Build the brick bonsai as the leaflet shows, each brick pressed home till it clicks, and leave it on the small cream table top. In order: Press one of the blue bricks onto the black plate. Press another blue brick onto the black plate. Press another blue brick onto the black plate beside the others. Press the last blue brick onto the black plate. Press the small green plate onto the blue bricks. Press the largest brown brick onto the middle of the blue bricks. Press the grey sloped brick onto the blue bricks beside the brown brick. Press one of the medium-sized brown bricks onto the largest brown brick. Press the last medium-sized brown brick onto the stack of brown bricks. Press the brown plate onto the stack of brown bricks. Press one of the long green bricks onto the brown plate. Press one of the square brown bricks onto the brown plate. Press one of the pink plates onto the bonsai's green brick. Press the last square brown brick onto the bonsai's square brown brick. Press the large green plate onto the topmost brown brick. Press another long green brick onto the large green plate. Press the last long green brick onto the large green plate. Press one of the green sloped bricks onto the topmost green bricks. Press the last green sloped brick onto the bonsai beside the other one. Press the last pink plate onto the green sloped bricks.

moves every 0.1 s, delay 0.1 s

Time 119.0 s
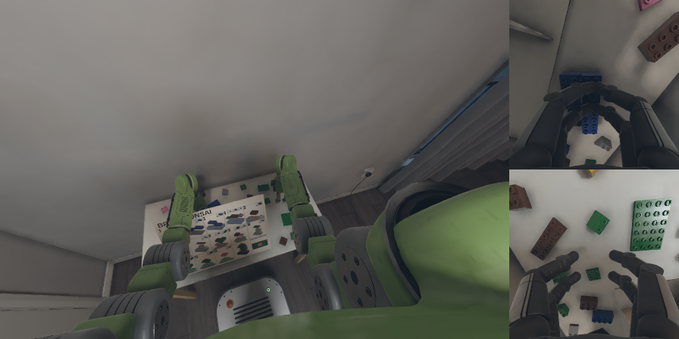C554 R531710363500600500511500401044t518470646i518530647m482530646r482470647e539632288 L431718346499600502439498579000t519506643i518495644m482494644r482505643e442635271

hold
Li500517492
hold
hold
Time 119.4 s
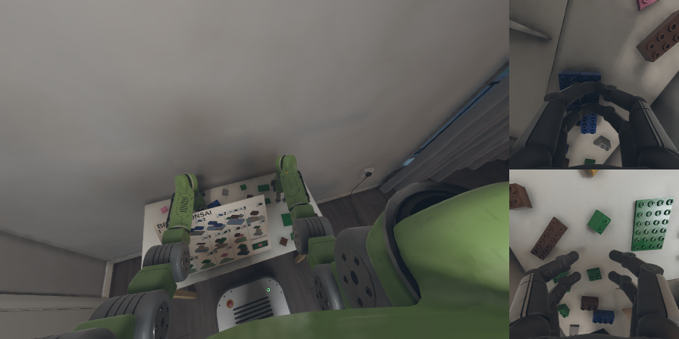C554 R531710362500600500510500401044t518470646i518530647m482530646r482470647e540632286 L431717345499600502439498579000t519507645i518496644m482494644r482504644e442635269

Lt500493497i500512494m500512495r500488495
Lt500498499i500506497m500505498r500494498
L500500499i500503498r500497499
Lt500503502i500494502m500497502r500506503
hold
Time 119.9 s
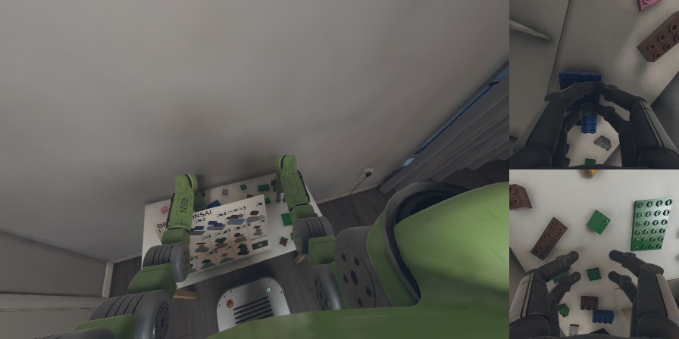C554 R531710362500600500511500401044t518470646i518530647m482530646r482470647e540632287 L431717345499600502439498579000t519508645i518494645m482493645r482505644e442635270

hold
hold
L500499499i500496501m500498501r500504502
Lm500497501r500501500
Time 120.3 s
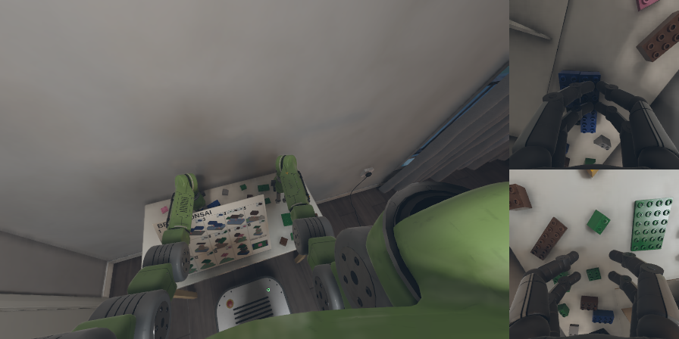C554 R531710362500600500511500401044t518470646i518530647m482530646r482470647e539632287 L431717345499600502439498579002t519510647i518492646m482492646r482510647e442635270

Li500496502
Lm500497501
Li500497501
Lm500499500
L500499499
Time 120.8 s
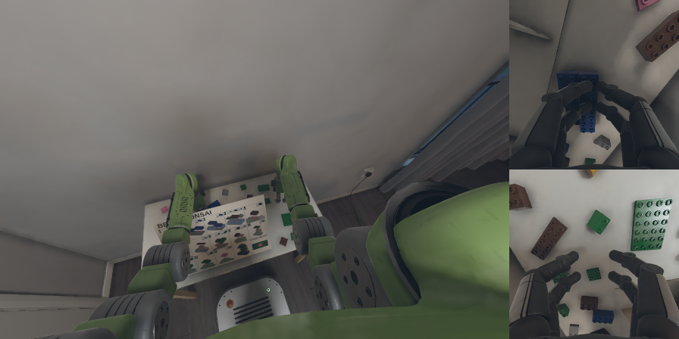C554 R531710362500600500511500401044t518470646i518530647m482530646r482470647e540632287 L431717345499600502439498579005t519510647i518489647m482489647r482510646e442635270

L500497499499500499500
L501496498m500501500
L501497497i500501500
L502499495
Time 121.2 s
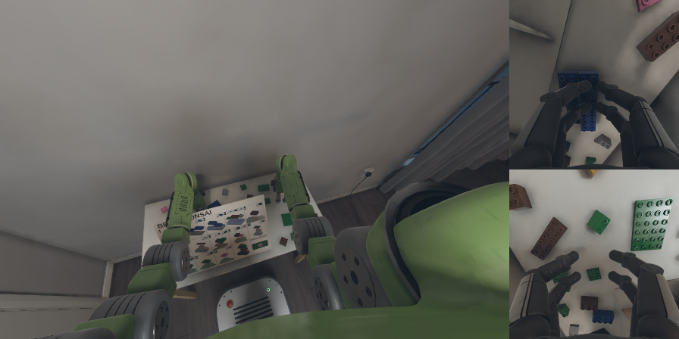C554 R531710362500600500511500401044t518470646i518530647m482530646r482470647e540632286 L432716344500600501439499579006t519510647i518488647m482490647r482510646e442635269

L503499494i500502500
L502500495
L501502498
L500504498
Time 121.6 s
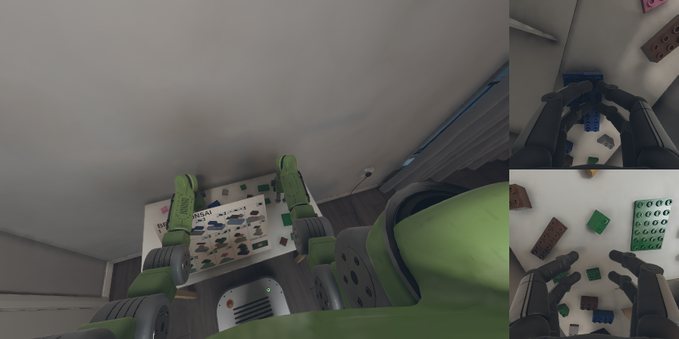C554 R531710362500600500511500401044t518470646i518530647m482530646r482470647e539632287 L432716343500600501439499579004t519510647i518490647m482490647r482510646e442635268

L500505497
L500507497
L500509497
L500511496m500498501
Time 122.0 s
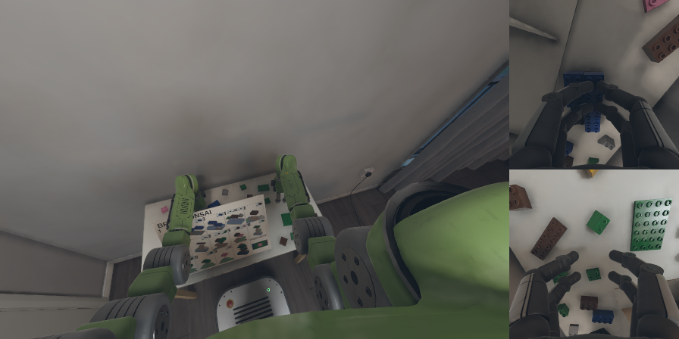C554 R531710363500600500511500401044t518470646i518530647m482530646r482470647e539632288 L432717344500600501439499579003t519510647i518492645m482492646r482510646e442635269

L500513496
L500515495i500497502
L500518494t499499500m500497502
L500520493i500496503
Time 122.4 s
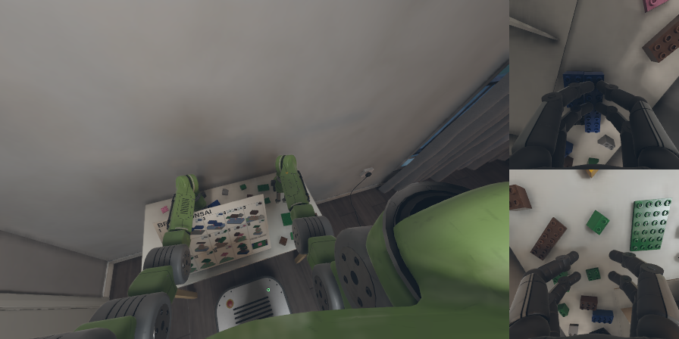C554 R531710363500600500511500401044t518470646i518530647m482530646r482470647e539632289 L432717345499600502439498579001t519509646i518491645m482491646r482509646e442636270

L500521493m500497502
L499501500499500499500t499502501i500496503
Lm500497503r500502502
Lr500501501
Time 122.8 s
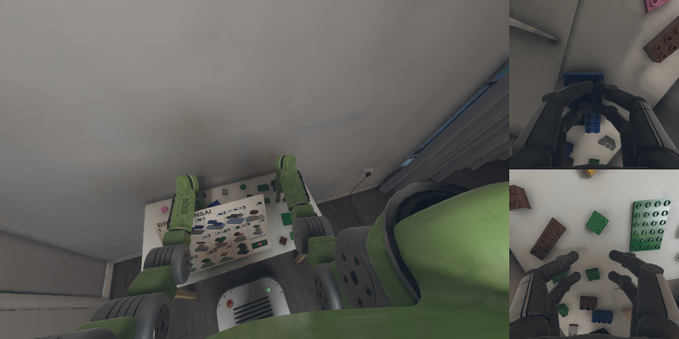C554 R531710363500600500511500401044t518470646i518530647m482530646r482470647e539632288 L432717344499600501439499579004t518510647i518490647m482489647r482510647e442635269

Lm500499501
hold
Lm500500501
L499502496499500500500m500499500
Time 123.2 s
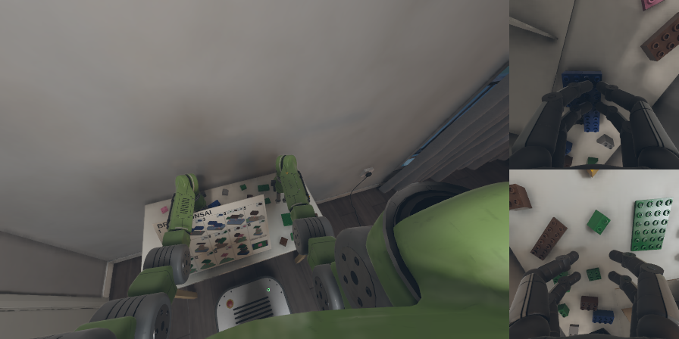C554 R531710362500600500510500401044t518470646i518530647m482530646r482470647e539632287 L432717344500600501439499579004t518510647i518490647m482490647r482510647e442635269

Lm500499500
hold
Li500497501
hold
